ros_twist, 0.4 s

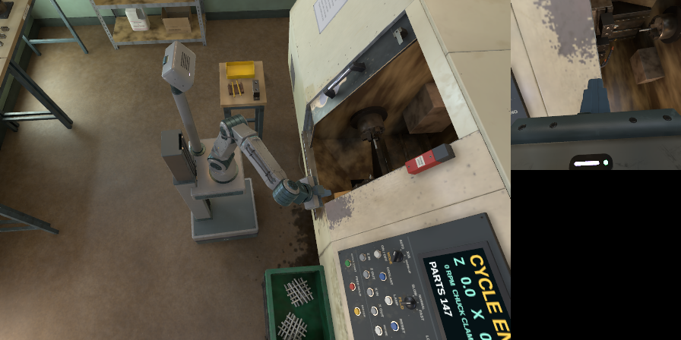R 457 -363 510, 79 12 -60, -5 99 13, 0. Base. Camera 128 -704 1545, 7 41 -91, 99 -13 1

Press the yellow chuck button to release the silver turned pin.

twist: {linear: {x: -0.115, y: -0.215, z: -0.090}, angular: {x: -0.33, y: -0.40, z: -0.34}}
gripper: {position: 0.000}
cmd_vel: {linear: {x: 0.000, y: 0.000}, angular: {z: 0.000}}
